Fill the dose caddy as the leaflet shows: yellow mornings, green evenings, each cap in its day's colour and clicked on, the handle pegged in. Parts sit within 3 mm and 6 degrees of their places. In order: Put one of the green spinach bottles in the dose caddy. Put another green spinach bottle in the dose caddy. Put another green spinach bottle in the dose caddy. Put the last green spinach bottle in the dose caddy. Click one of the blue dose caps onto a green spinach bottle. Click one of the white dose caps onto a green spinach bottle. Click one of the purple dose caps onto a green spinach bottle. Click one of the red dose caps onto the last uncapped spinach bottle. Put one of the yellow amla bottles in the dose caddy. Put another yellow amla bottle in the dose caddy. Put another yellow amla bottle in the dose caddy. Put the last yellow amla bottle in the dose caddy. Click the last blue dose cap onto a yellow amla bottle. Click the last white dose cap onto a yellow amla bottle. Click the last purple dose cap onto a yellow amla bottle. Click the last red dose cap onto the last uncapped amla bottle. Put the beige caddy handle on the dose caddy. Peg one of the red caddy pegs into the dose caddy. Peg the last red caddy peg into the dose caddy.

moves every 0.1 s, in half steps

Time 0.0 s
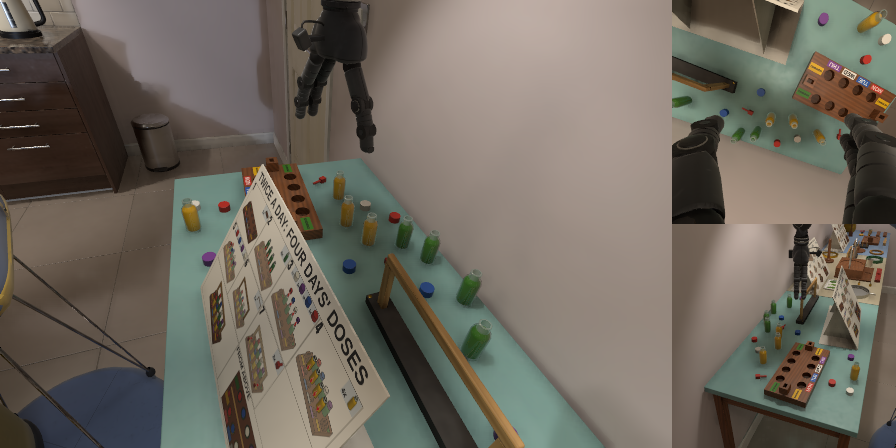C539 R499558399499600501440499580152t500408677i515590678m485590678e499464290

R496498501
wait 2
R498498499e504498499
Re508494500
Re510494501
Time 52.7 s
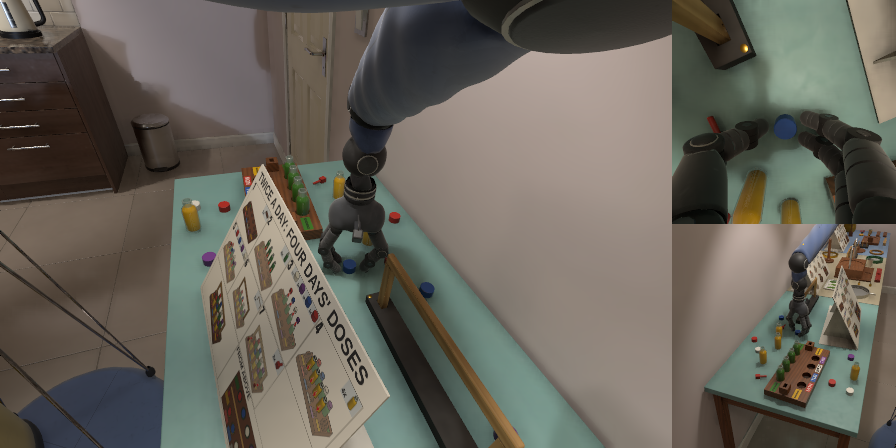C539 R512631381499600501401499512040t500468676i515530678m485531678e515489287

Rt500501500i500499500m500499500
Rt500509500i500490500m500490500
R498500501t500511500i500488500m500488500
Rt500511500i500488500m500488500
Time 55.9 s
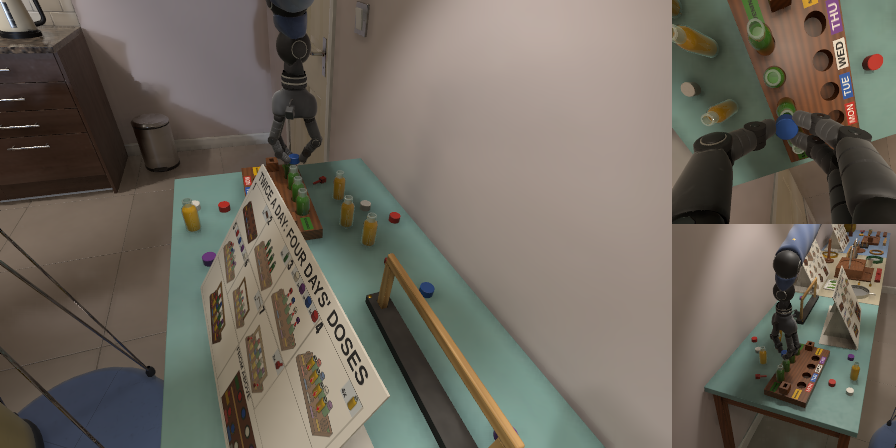C539 R475604454499600500401499512018t500479675i515520677m485519678e501473358

R496500501
R496500501
R496500501
hold
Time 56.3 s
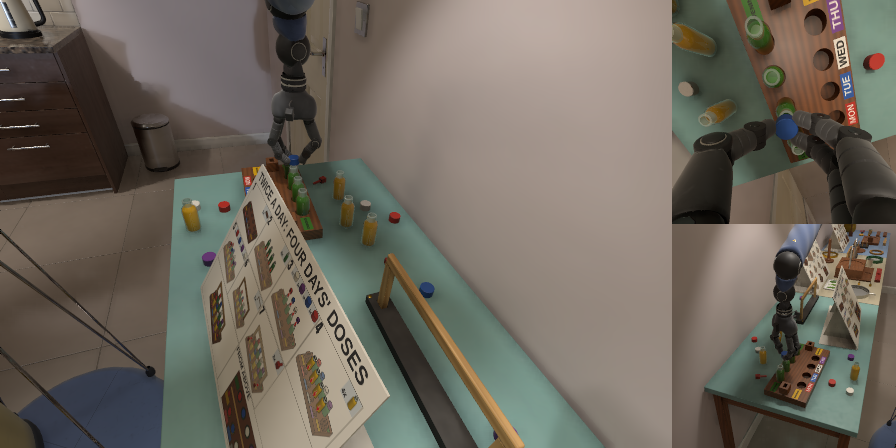C539 R475605454499600501401499512018t500479675i515520677m485519678e501474358

hold
R496500493499500498500
R493502486
R495502488
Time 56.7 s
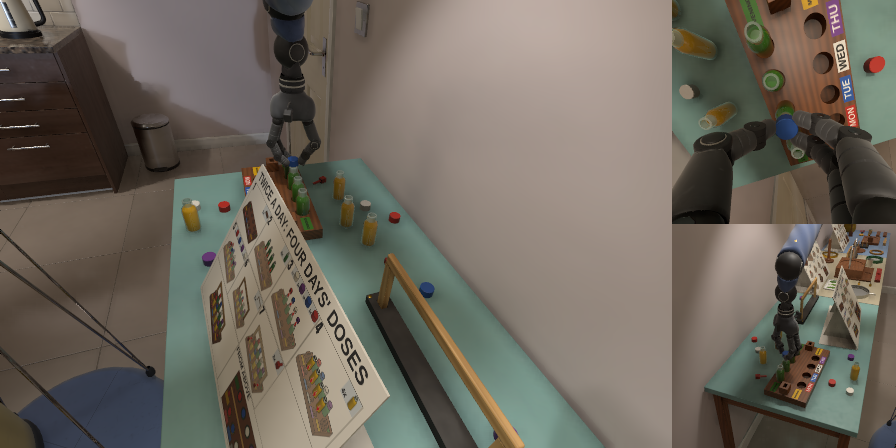C539 R474606452500600500401500512018t500479675i515520677m485519678e501474357

R497502495
R498508499
R498512501
R496508501
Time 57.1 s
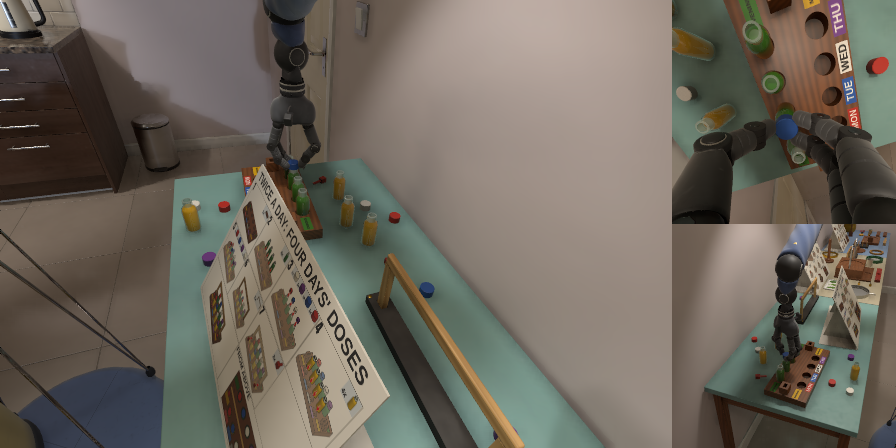C539 R474608452500600500401500512018t500479675i515520677m485519678e502475357

hold
R498498499
R498498499
hold
R498506501
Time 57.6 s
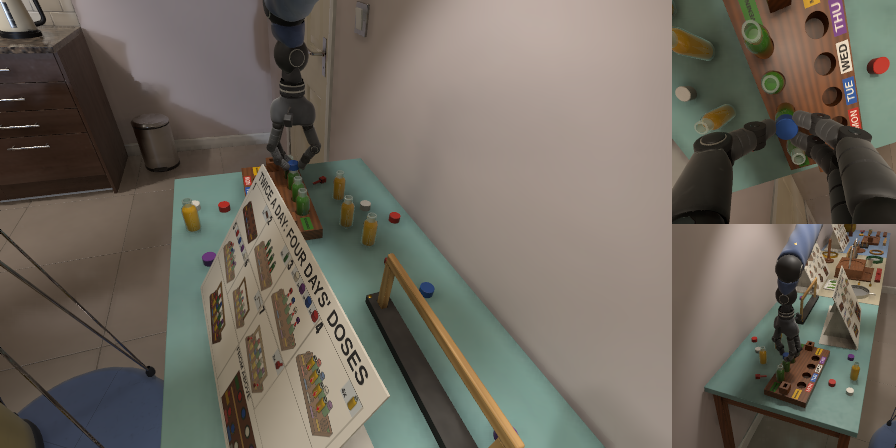C539 R474608452500600500401500512018t500479675i515520677m485519678e502476357

R498514501
R496514499
R496508499
hold
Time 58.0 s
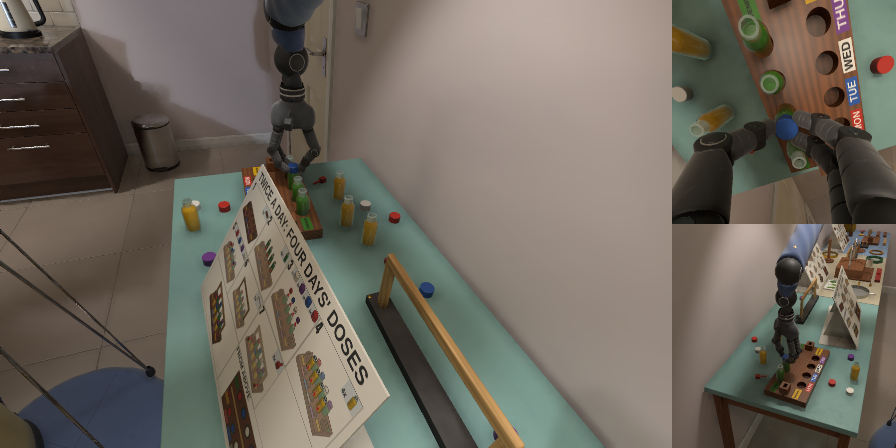C539 R474610452500600500401500512018t500479675i515520677m485519677e502477358

R498500499
R498490499
R498480499
R496478499
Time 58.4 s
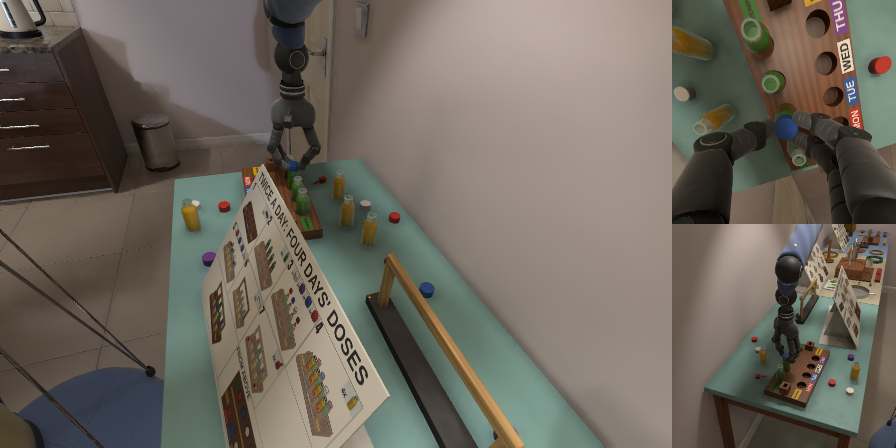C539 R475608452500600500401500512018t500479676i515520677m485519677e502476357

R496484499
hold
hold
hold
hold
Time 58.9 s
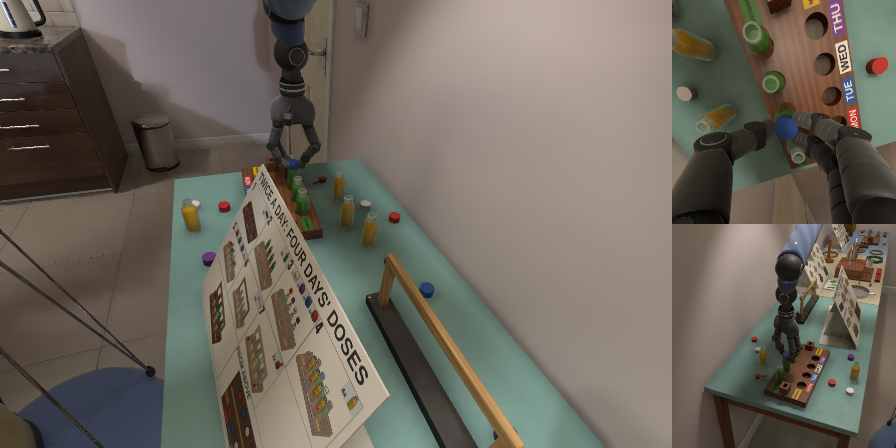C539 R474607452500600500401500512018t500479676i515520677m485519677e502475357

R498508501t500509497i500492498m500492498
R498516501t500499500i500499500m500499500
R496514499t500499500i500501500m500501500
Rt500498500i500503500m500503500
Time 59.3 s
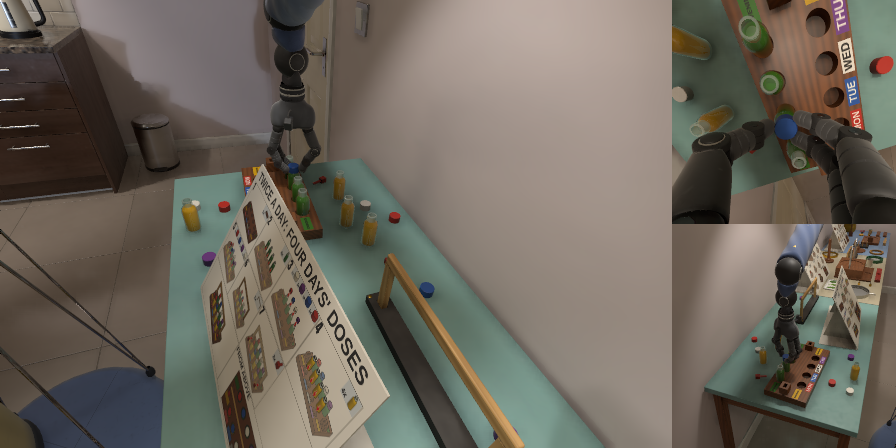C539 R474610452500600500401500512022t500477676i515521678m485521678e502477357

Rt500497500i500504500m500504500
Rt500492500i500508500m500509500
R498498501t500490500i500510500m500511500
Ri500508500m500508500
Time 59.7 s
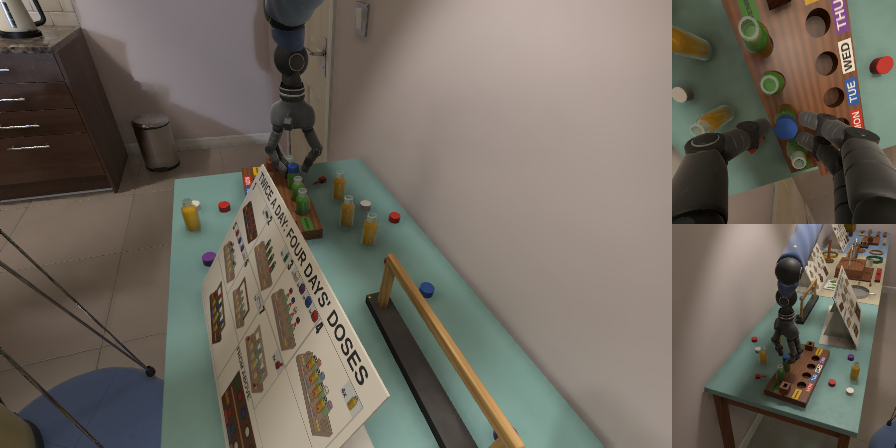C539 R474610452500600500401500512039t500469676i515530678m485530678e502477357

Ri500504500
R496494499
R492482498
R485470496
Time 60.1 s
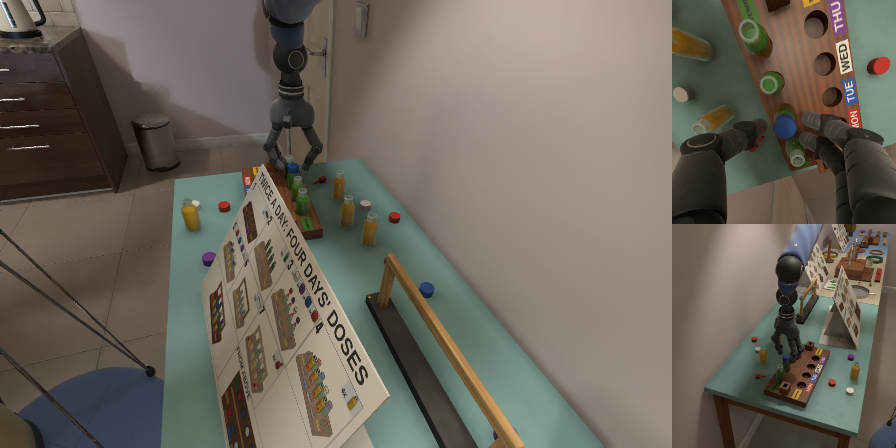C539 R474608452500600500401500512044t500466676i515532678m485532678e502477357

R462462488
R437464480e498482499
R418478475e497488505
R406496472e495498511
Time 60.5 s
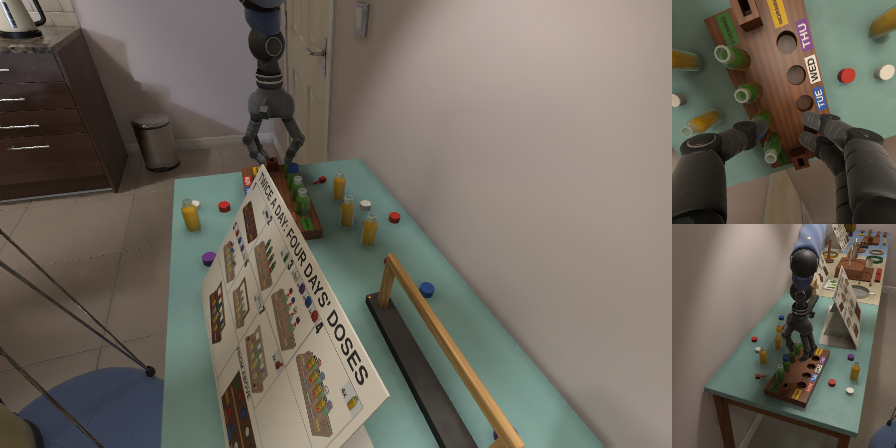C539 R460602447500600501401500512044t500466676i515532678m485532678e501472357

R402512473
R403522475
R403526475
R405526475
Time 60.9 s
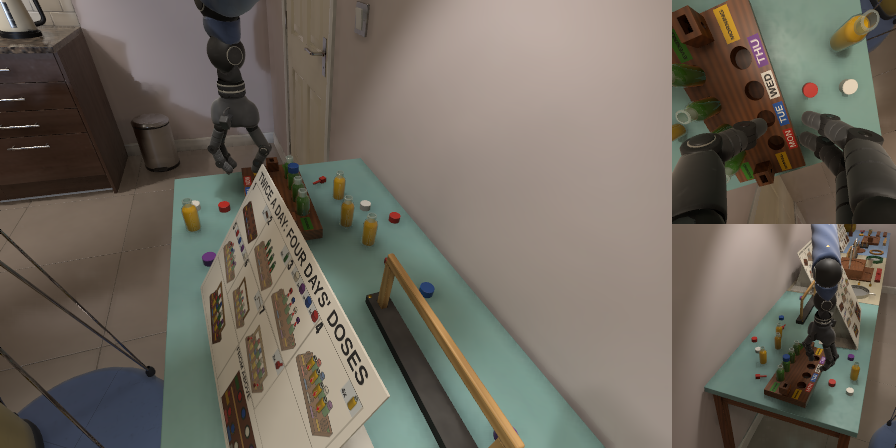C539 R439607442500600500401500512044t500466676i515532678m485532678e499476362

R404528473e485528535
R406528474e485528535
R407532476e482536539
R413536477e479538540
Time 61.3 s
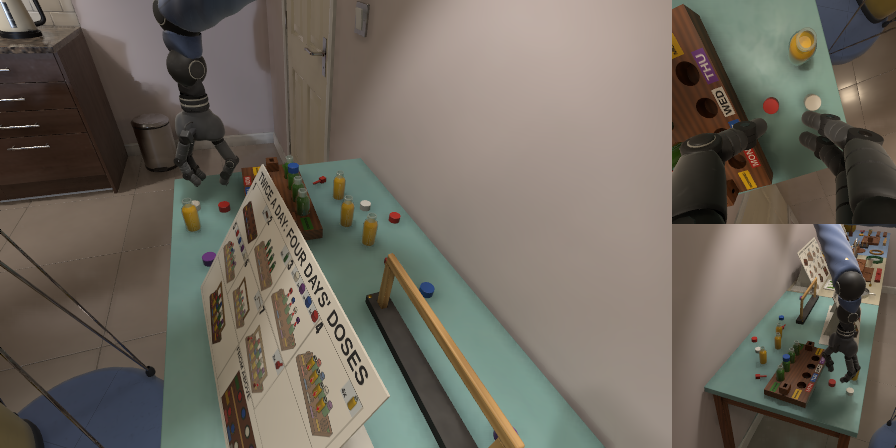C539 R419614436500600500401500512044t500466676i515532678m485532678e495483371

R428536481
R446534486
R465528491
R483518495
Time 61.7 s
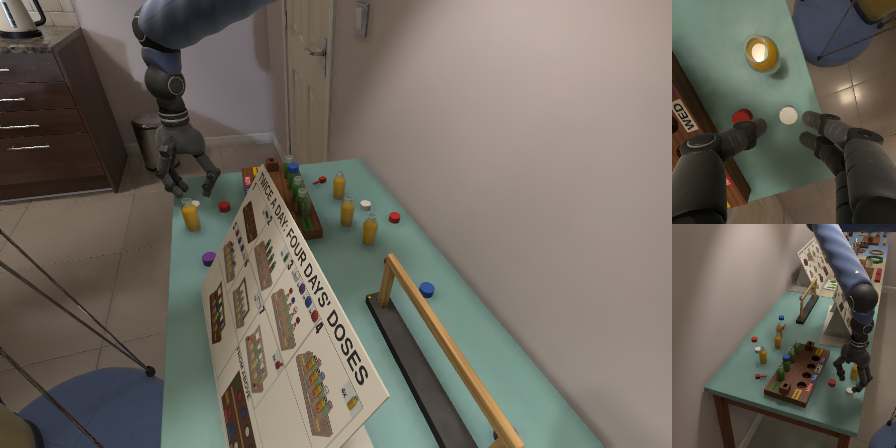C539 R409621433500600500401500513044t500466676i515532678m485532678e491490378

R492508498
R496502499
hold
hold
R496508499t500501500i500499500m500499500
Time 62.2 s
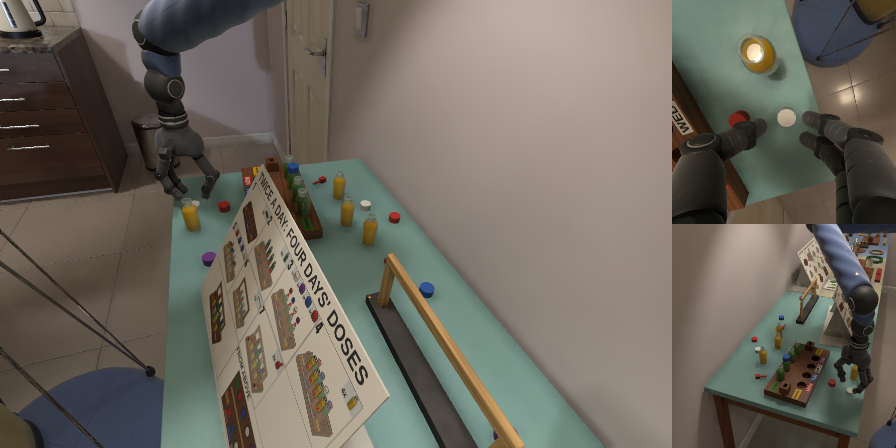C539 R409622433500600500401500512044t500466676i515532678m485532678e491491378

R494520498t500505499i500495499m500495499
R495532497t500501500i500498500m500498500
R494536498t500506499i500495499m500495499
R494530498t500499501i500501501m500501501
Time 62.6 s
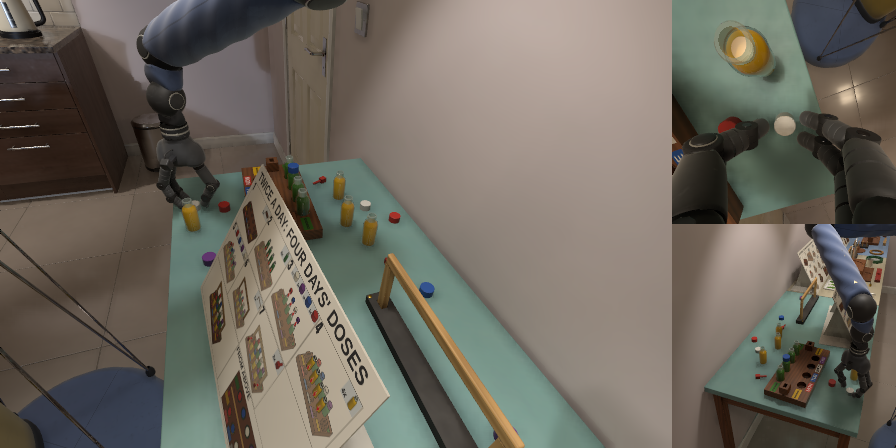C539 R408629432499600500401499513036t500470676i515529677m485528678e490496379

R498520499
R498508499
Ri500501500m500501500
hold
Ri500502500m500502500
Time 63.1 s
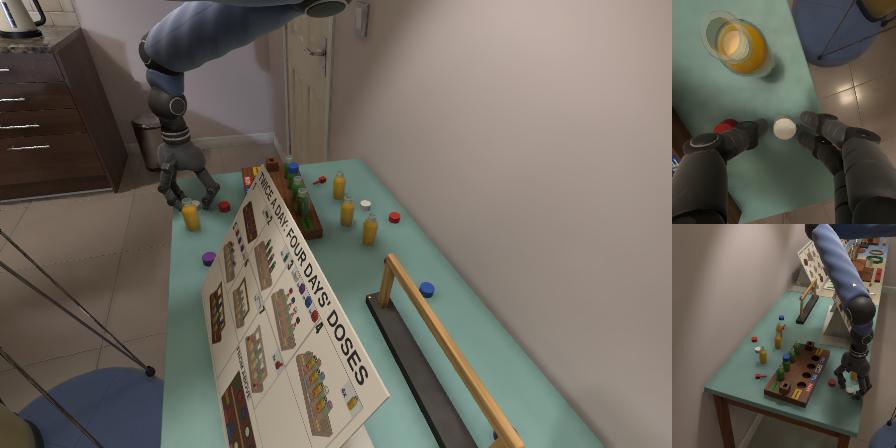C539 R408631432499600500401499513039t500468677i515529678m485529678e490498379

Rt500504500i500496500m500497500
Rt500512500i500489500m500489500
R498498499
R506482500t500501500i500499500m500499500
R518462501t500507497i500495498m500495498e515468481
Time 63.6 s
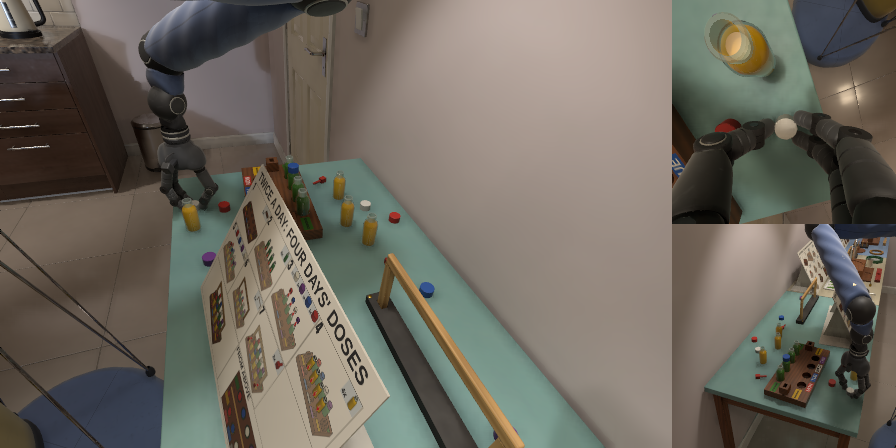C539 R409630432500600500401500513023t500476677i515522678m485522678e490498378

R544444505t500515494i500489496m500489496e526450465
R568434507t500521491i500484494m500484494e531442450
R584436509500500500500m500485495e537446437
R590442511i500485495m500485495e535452435
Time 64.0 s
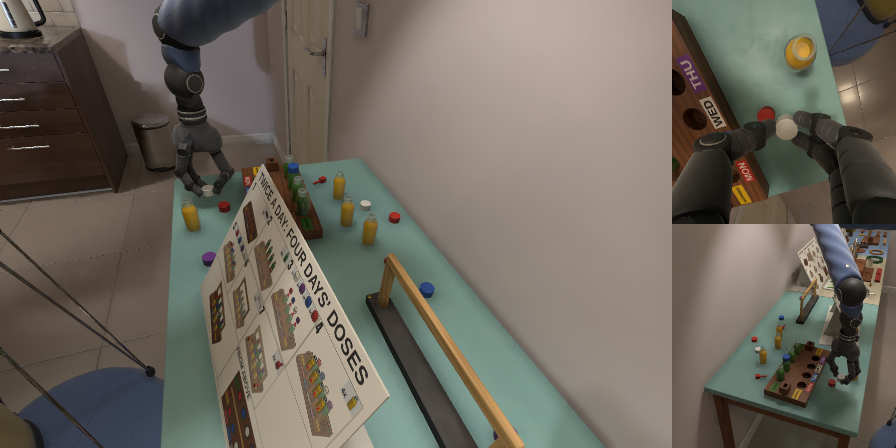C539 R423617434500600501401499512019t500479675i515520677m485521677e496486369

R592450511t500518493e530454440
R592452511e528458441
R594452512e525462442
R595452510e520462447
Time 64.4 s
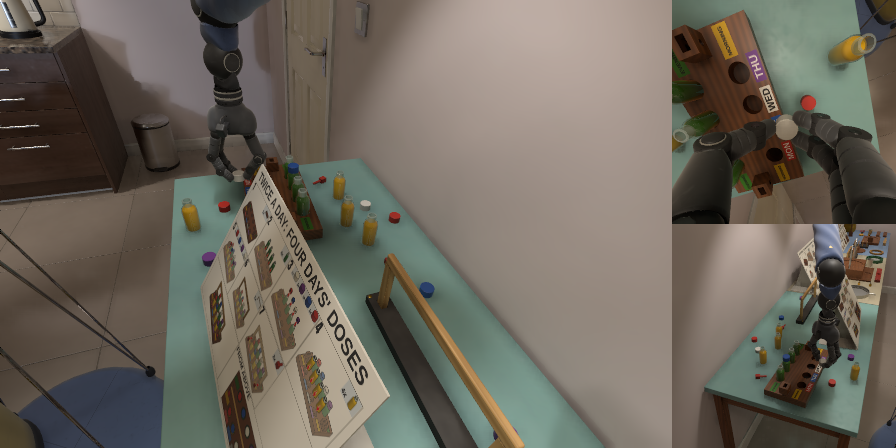C539 R443607436499600501401499512019t500479675i515520677m485521677e502476356

R595456510e516468453
R596462511e513474458
R598474511e511484464
R592490511e509494473
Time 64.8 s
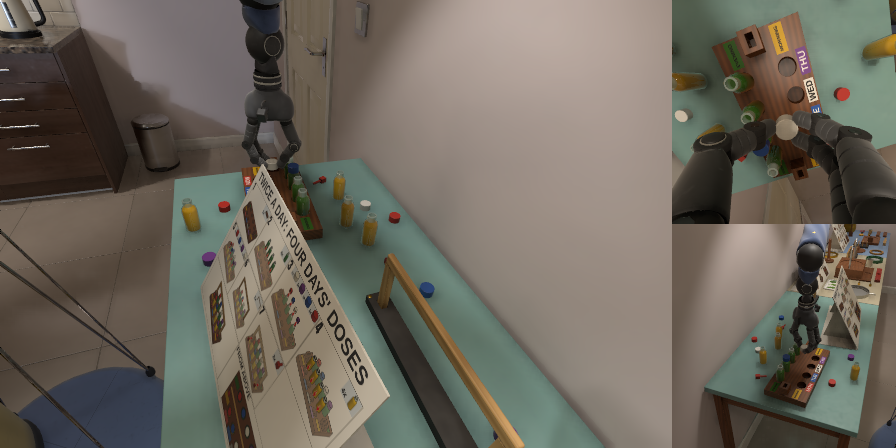C539 R465600438499600500401499512019t500479675i515520677m485521677e505470347

R574506509
R554518506
R528520503
R510514503
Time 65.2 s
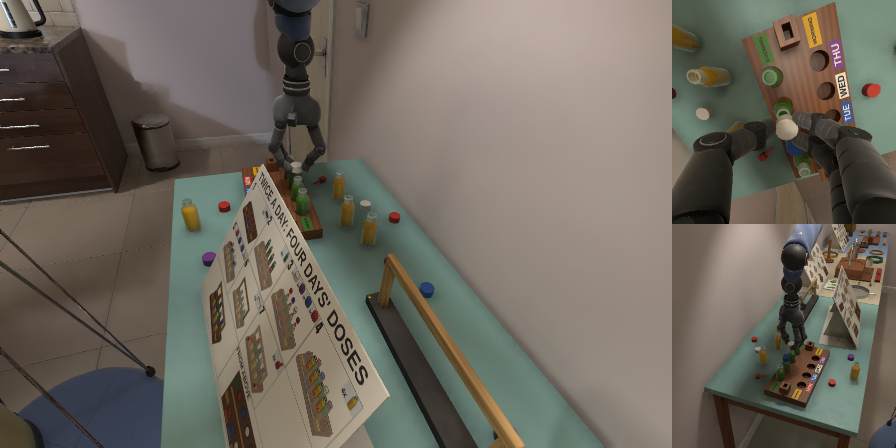C539 R478603440499600500401499512019t500479675i515520677m485521677e506472345

R498508499
R496504499
R498502499
hold
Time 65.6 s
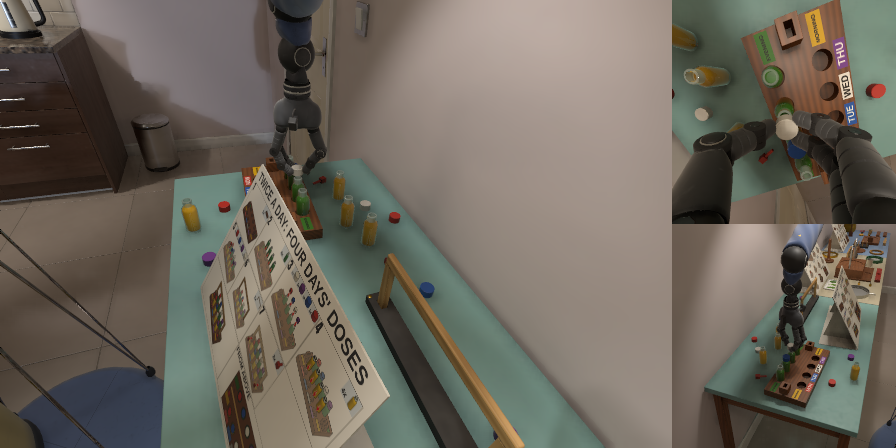C539 R478605440500600500401500512019t500479675i515520677m485521677e506473345

R498500501
hold
hold
hold
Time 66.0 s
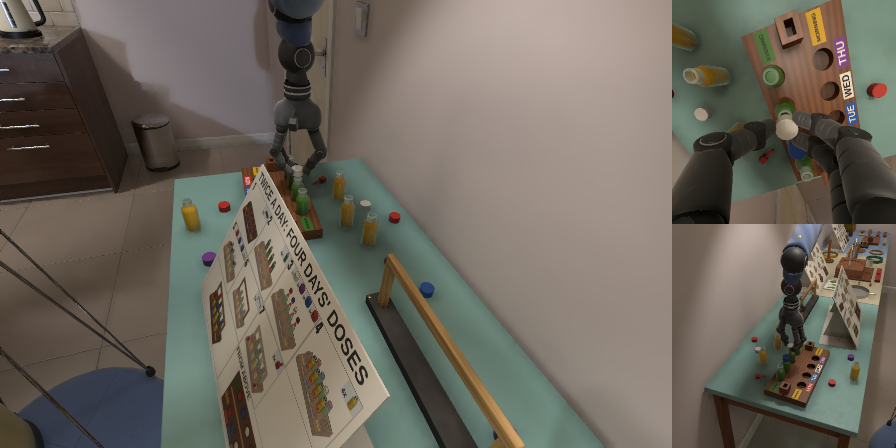C539 R478605440500600500401500512019t500479675i515520677m485521677e506473345

R498500491499500502500
R500502485499500504500
R499504489
R499504496
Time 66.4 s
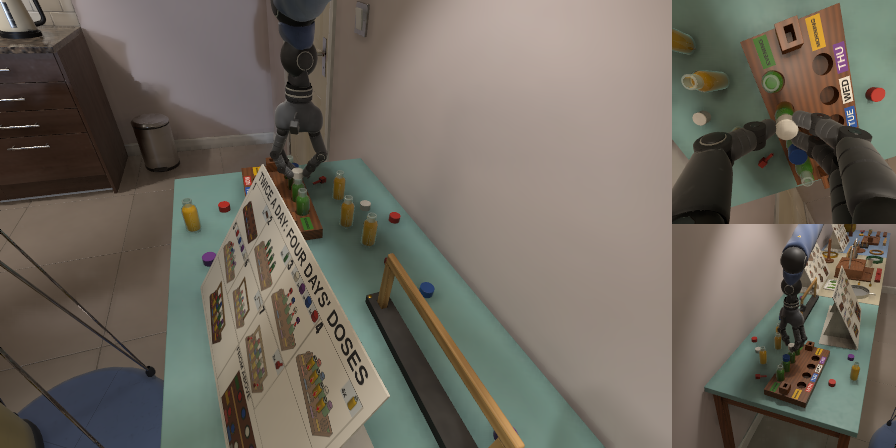C539 R479606438498600500401498512019t500479675i515520677m485521677e507474343

R498508499
R498510501
R496508501
hold
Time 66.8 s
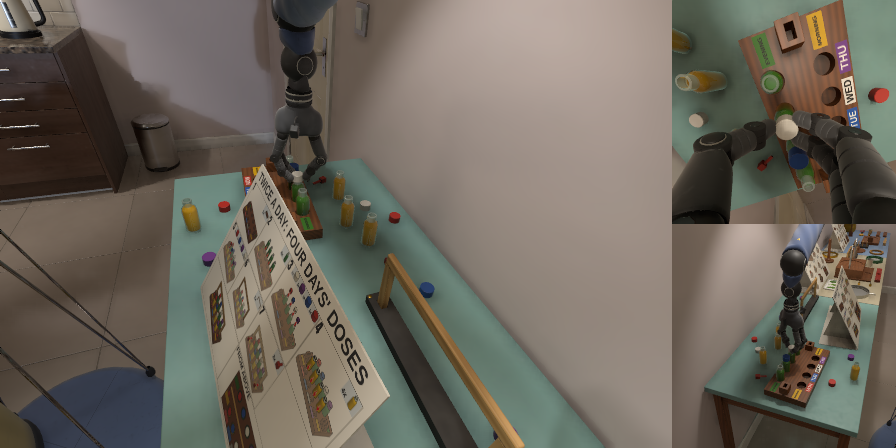C539 R479608438498600500401498512019t500479675i515520677m485521677e507476343

hold
R498496499
R498498499
R498506501
R498514501
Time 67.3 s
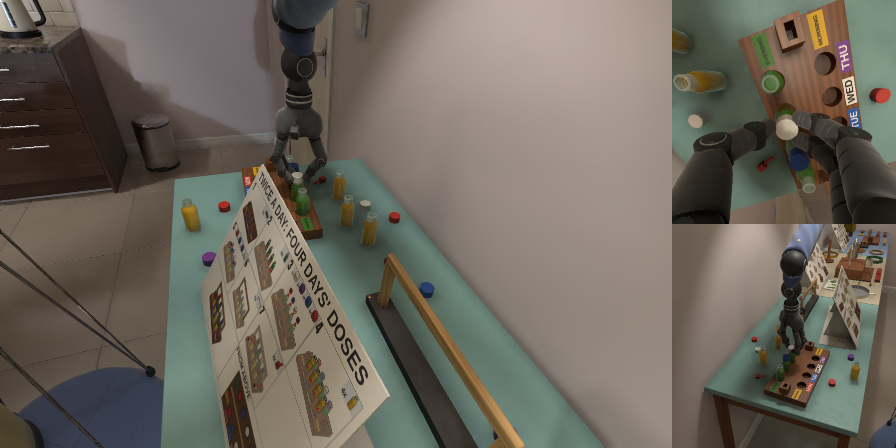C539 R479609438498600500401498512019t500479675i515520677m485521677e507476343

R498512499
R496506499
R496506499
R496502499
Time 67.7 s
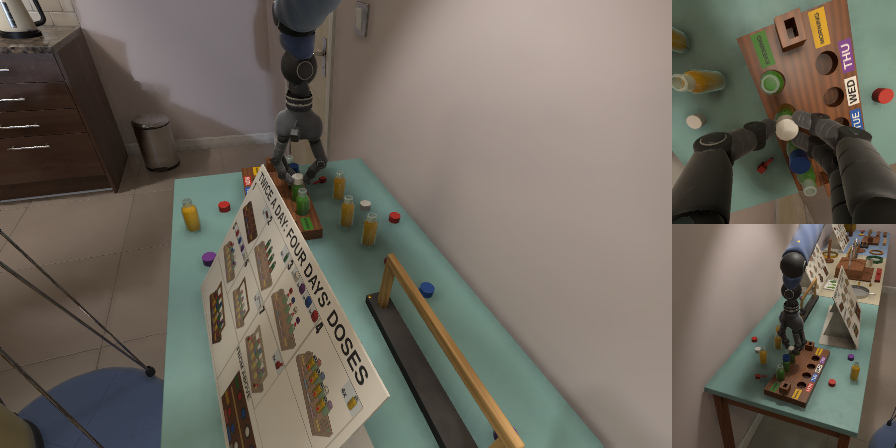C539 R479610438498600500401498512018t500479675i515520677m485521677e507477343

R496492499
R496482501e501490496
R498480501e501488496
R498484499500500500500e501494496
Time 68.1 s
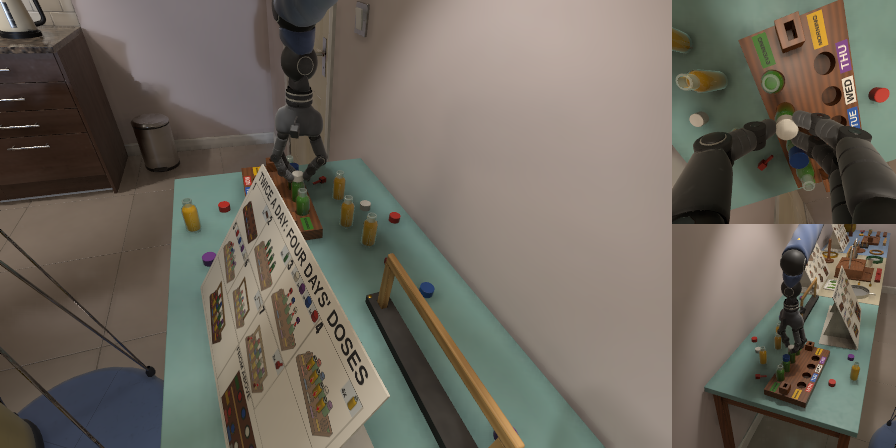C539 R479608438498600500401498512019t500479675i515520677m485521677e507475343

R496492499e501498498
Rm500484494
hold
hold
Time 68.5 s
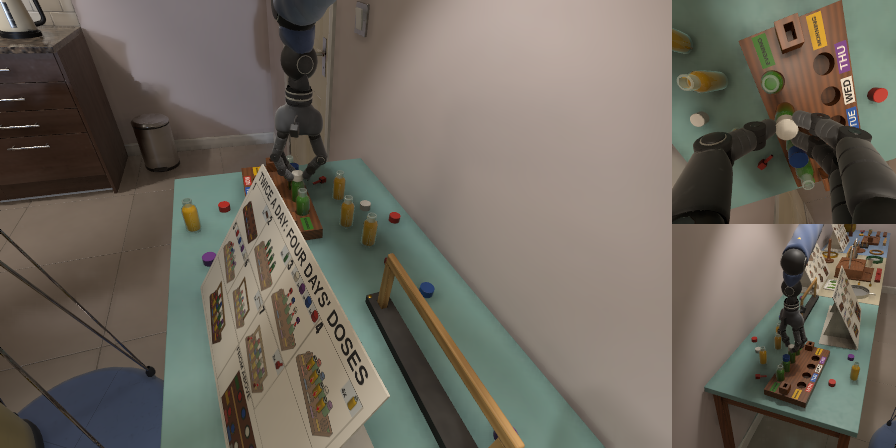C539 R479608438498600500401498512019t500479675i515520677m485521677e507475343

R498508501t500509497i500493498m500492498
R498516499t500501500i500499500m500500501
R498512499t500499500i500501500m500502500
Rt500498500i500503500m500503500
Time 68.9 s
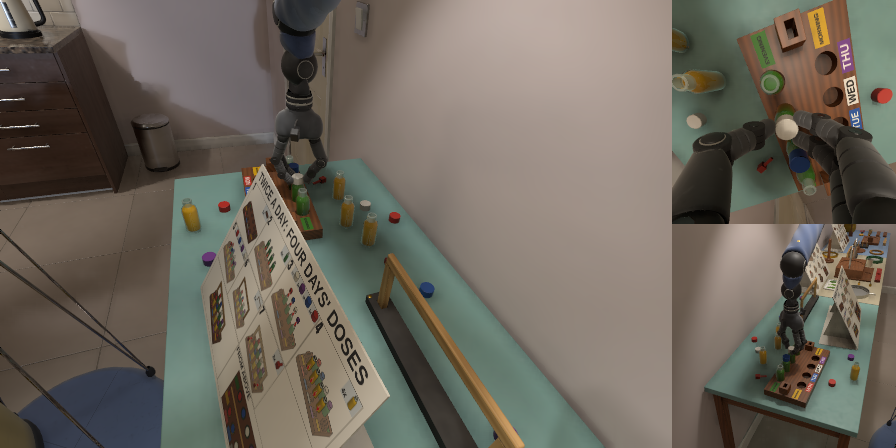C539 R479610438498600500401498512022t500478676i515522678m485523678e507476343

Rt500496499i500504499m500503499
Rt500491500i500509500m500508500
Rt500490500i500511500m500509500
Rt500493501i500508501m500507501
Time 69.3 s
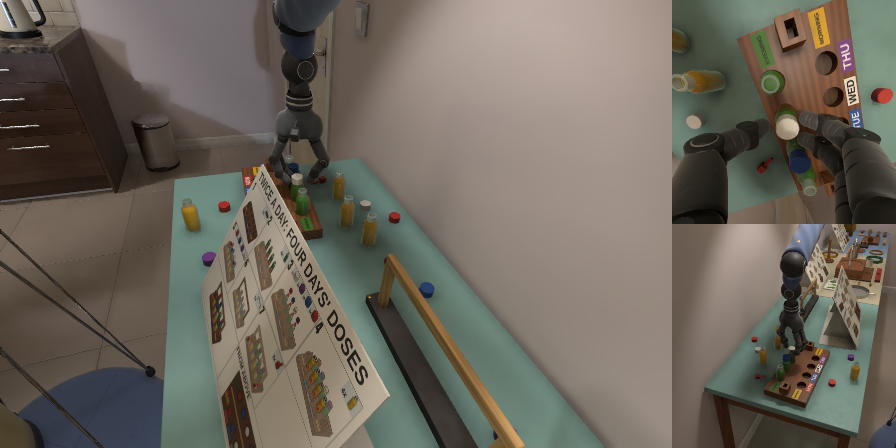C539 R479610438498600500401498512040t500469676i515531678m485531678e507476343

Ri500503500
R496496499t500498500
R491484494t500499500
R485472486
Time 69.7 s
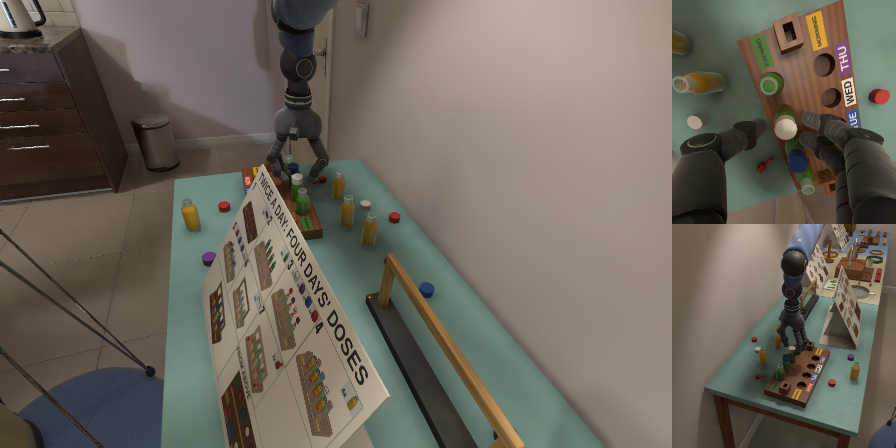C539 R478608437498600500401498512044t500466676i515532678m485533678e507476343

R467466467
R450470446
R437482430e511490457
R435496425e510498461
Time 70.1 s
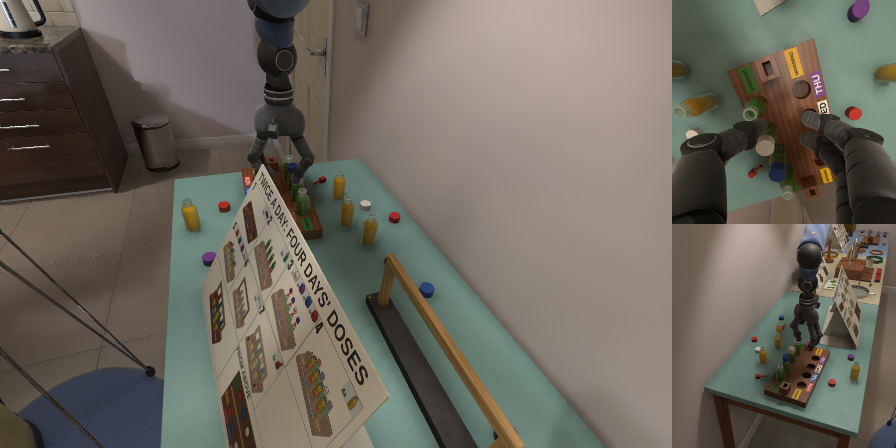C539 R467604425498600501401498512044t500466676i515532678m485533678e509472335

R431510424e509510467
R433520425e510518468
R433524425498500499500e509524473
R433524423e508524475
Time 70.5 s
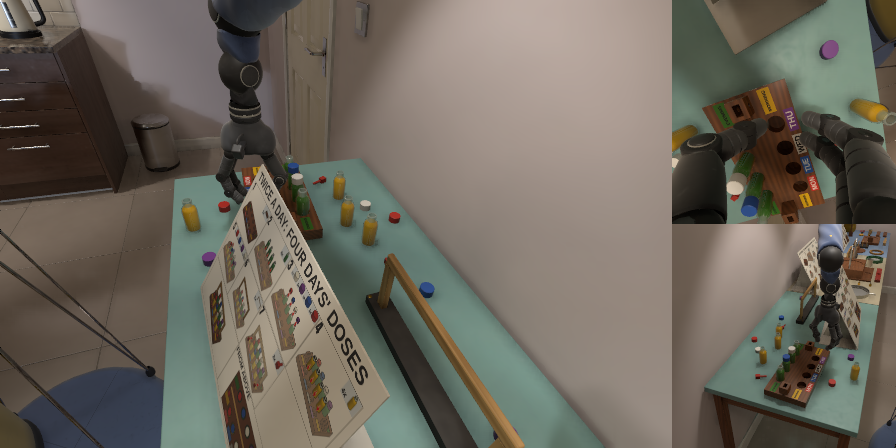C539 R454608408499600501401499512044t500466676i515532678m485533678e511475329

R433526423e508530475
R433524425e507526479
R434530427500500500500e506530485
R439532433
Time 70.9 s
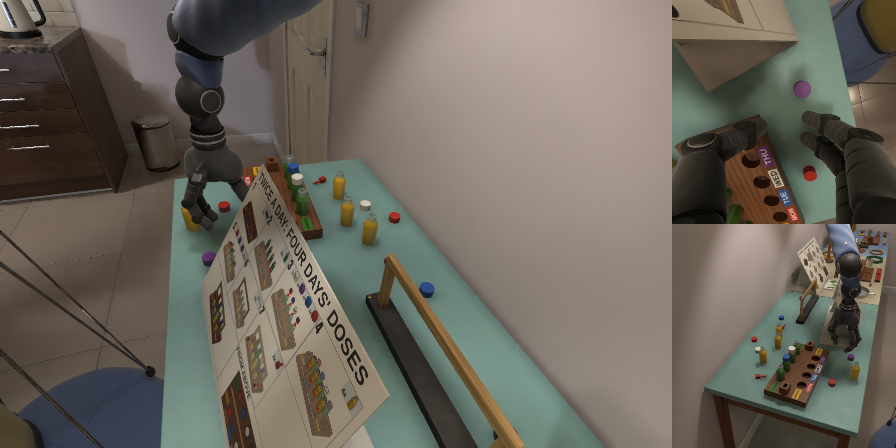C539 R440614392499600501401499512044t500466676i515532678m485533678e512480326

R450534446
R460534456
R474526473
R485518486
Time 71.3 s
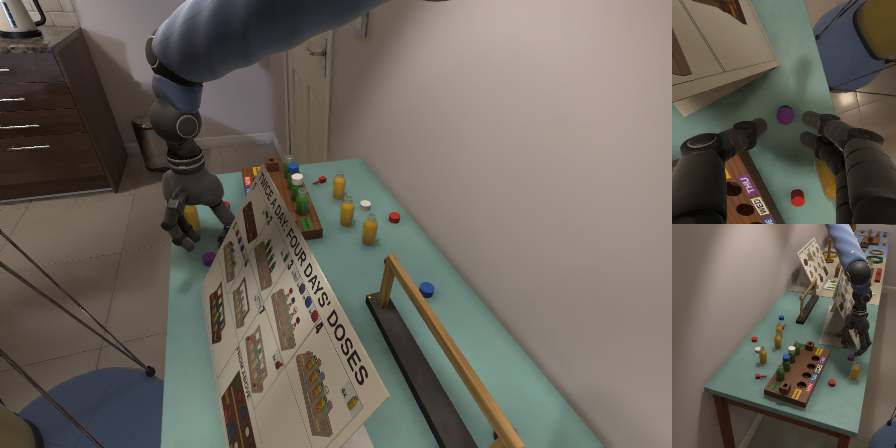C539 R433621384499600501401499513044t500466676i515532678m485533678e513488326

R495508497
R496502499
hold
hold
R499508502m500499499
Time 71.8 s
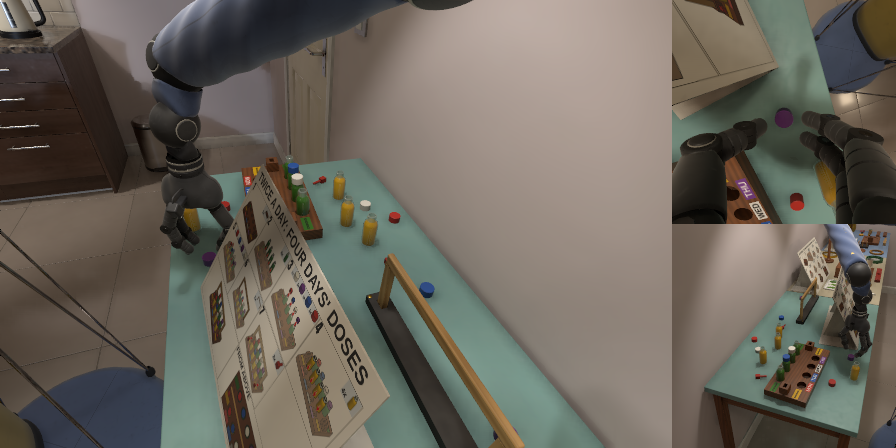C539 R433622383499600501401499513044t500466676i515532678m485533678e512490326

R499520502t500503500i500498500m500496499
R500532500t500502500m500498500e501520496
R500536500t500504499i500497499m500497499e499524498
R499528502t500499500i500501500m500501500e500526494
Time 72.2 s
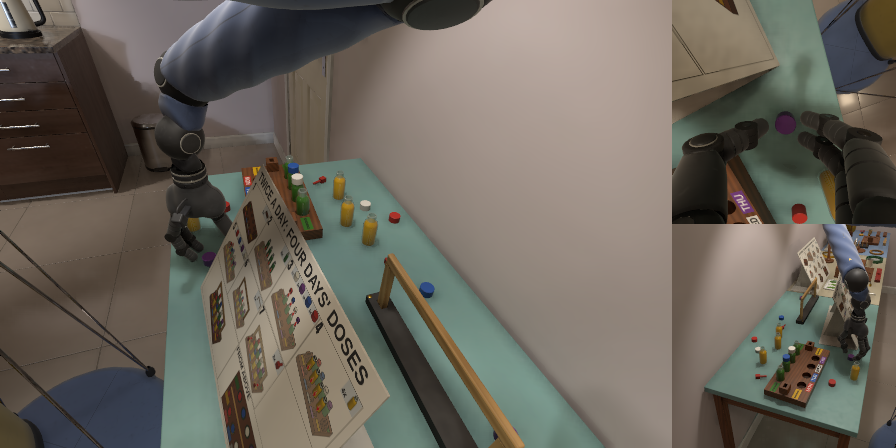C539 R433629383499600500401499513039t500469676i515530678m485530678e512494327

R498516501t500499501i500500501
R496508499t500499501i500501501m500501501
hold
hold
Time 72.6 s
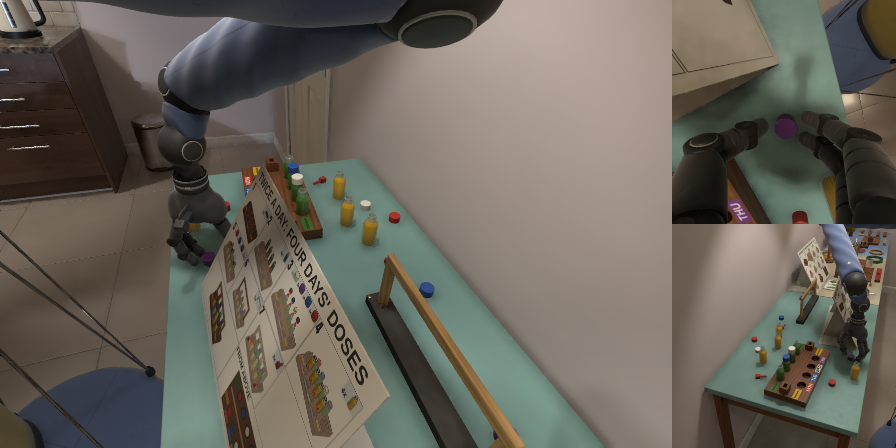C539 R433631384499600501401499513040t500468677i515531678m485531678e512496327

Rt500504500i500496500m500496500
Rt500512500i500488500m500488500
R498496501m500488500
R503482505t500502500i500499500m500499500
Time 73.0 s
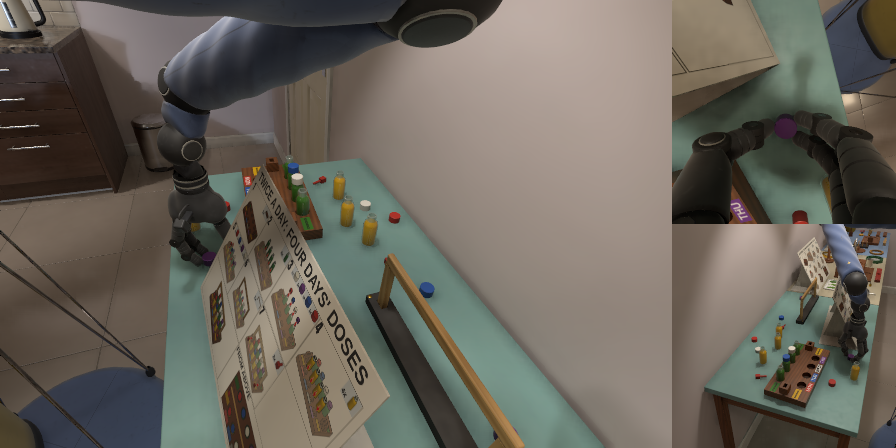C539 R433631384499600501401499513024t500476677i515522678m485522678e512496327

R511464513t500508497i500494498m500494498
R528444528t500516493i500488495m500489495
R545434541t500522491i500482494m500483494
R559436550t500519492e500438485
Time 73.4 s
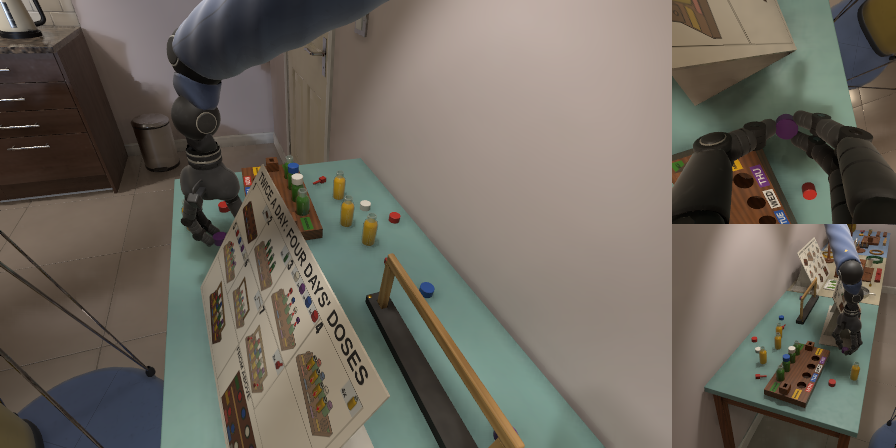C539 R441619390499600501401499513018t500479675i515521677m485520677e513487324

R564442558
R565448560
R567450559
R567450559e497462497
